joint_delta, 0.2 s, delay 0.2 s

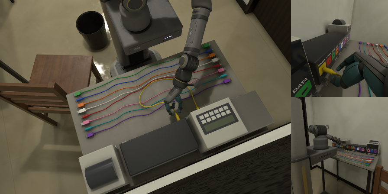R joints -80 82 -66 118 58 15 99, 512 2 52, 67 0 -74, 0 -100 0, 11, tips 13 22 104, 13 56 105, 5 36 62. Torso joints 573. Base. Camera 732 -175 974, -34 8 -94, 37 93 -5

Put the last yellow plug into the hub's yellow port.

R499508497495500501507494t500505500i500496500m500500500 B500500500
